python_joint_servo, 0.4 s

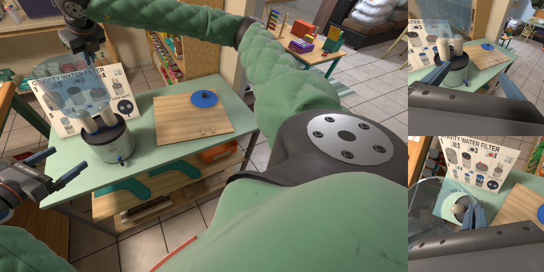R joints 82 48 -70 113 -112 88 51, 805 -192 432, 47 9 -88, 19 -98 0, 5. L joints 6 -4 -1 135 57 -91 139, 591 34 295, 38 -87 -29, -92 -38 -7, 110. Torso joints 779. Base. Camera 116 -58 732, 44 -45 -78, -71 -70 0
right.servo_j([1.438, 0.845, -1.220, 1.978, -1.953, 1.527, 0.887])
right.gripper.move(0.005)
left.servo_j([0.097, -0.072, -0.020, 2.364, 1.002, -1.585, 2.434])
left.gripper.move(0.110)
torso.move(0.779)
base.move(0.000, 0.000, 0.000)

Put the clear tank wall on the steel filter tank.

right.servo_j([1.414, 0.850, -1.222, 1.980, -1.955, 1.508, 0.890])
right.gripper.move(0.000)
